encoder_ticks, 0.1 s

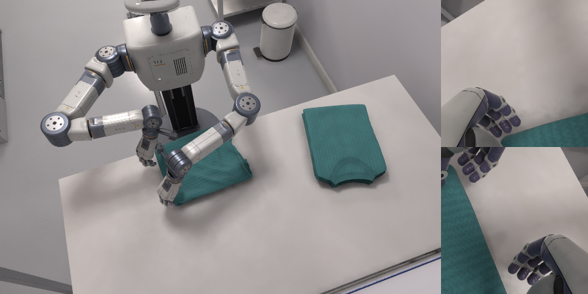R joints 94 41 -100 133 71 -101 139, 399 -150 55, -16 16 -97, 66 -72 -23, 42, tips 14 19 124, 21 75 125, 4 75 125, -12 76 122, -28 78 109. L joints 83 3 -83 70 81 -70 2, 569 -112 59, -11 22 -97, -43 87 24, 42, tips 15 -19 124, 21 -76 125, 4 -75 125, -12 -76 122, -28 -78 109. Torso joints 598. Base. Camera 1085 -11 1333, -45 9 -89, 26 97 -4
3114,2516,910,3558,2860,901,3624,42,14,19,124,21,75,125,4,75,125,-12,76,122,-28,78,109,2991,2087,1099,2840,2965,1247,2070,42,15,-19,124,21,-76,125,4,-75,125,-12,-76,122,-28,-78,109,598,0,0,2048

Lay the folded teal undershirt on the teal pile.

3108,2509,907,3555,2855,903,3629,42,15,18,124,21,75,125,4,75,125,-13,76,122,-28,78,109,2984,2079,1096,2834,2955,1257,2076,42,15,-18,124,21,-76,125,4,-75,125,-12,-76,122,-27,-78,109,598,0,0,2048
